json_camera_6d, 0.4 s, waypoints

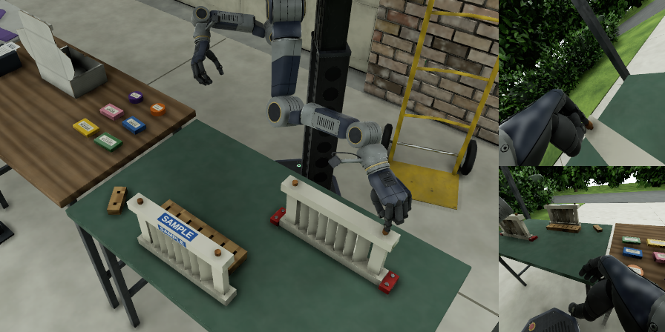R -130 -338 1770, 54 80 25, -58 58 -58, 56, tips 15 11 124, 21 82 126, 4 82 125, -12 83 122, -28 85 109. L 341 149 1160, 15 91 38, -31 -32 90, 0, tips 21 -44 80, 17 -49 125, 6 -44 75, -10 -40 66, -22 -38 60. Base. Camera 1109, -2 -72 -69
{"right": {"position": [-0.130, -0.338, 1.770], "rotation": [0.609, -0.165, -0.776, -0.579, 0.576, -0.577], "gripper": 0.056, "thumb": [0.015, 0.011, 0.124], "index": [0.021, 0.082, 0.126], "middle": [0.004, 0.082, 0.125], "ring": [-0.012, 0.083, 0.122], "little": [-0.028, 0.085, 0.109]}, "left": {"position": [0.341, 0.149, 1.160], "rotation": [-0.939, 0.250, -0.236, -0.310, -0.319, 0.896], "gripper": 0.000, "thumb": [0.021, -0.044, 0.080], "index": [0.017, -0.049, 0.125], "middle": [0.006, -0.044, 0.075], "ring": [-0.010, -0.040, 0.066], "little": [-0.022, -0.038, 0.060]}, "base": [0.000, 0.000, 0.000]}

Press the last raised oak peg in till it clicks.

{"right": {"position": [-0.131, -0.338, 1.770], "rotation": [0.609, -0.165, -0.776, -0.579, 0.576, -0.577], "gripper": 0.056, "thumb": [0.015, 0.011, 0.124], "index": [0.021, 0.083, 0.126], "middle": [0.004, 0.082, 0.125], "ring": [-0.012, 0.084, 0.122], "little": [-0.028, 0.085, 0.109]}, "left": {"position": [0.341, 0.162, 1.174], "rotation": [-0.939, 0.250, -0.235, -0.311, -0.330, 0.891], "gripper": 0.000, "thumb": [0.021, -0.044, 0.080], "index": [0.016, -0.049, 0.125], "middle": [0.006, -0.044, 0.075], "ring": [-0.010, -0.040, 0.066], "little": [-0.023, -0.039, 0.060]}, "base": [0.000, 0.000, -0.001]}
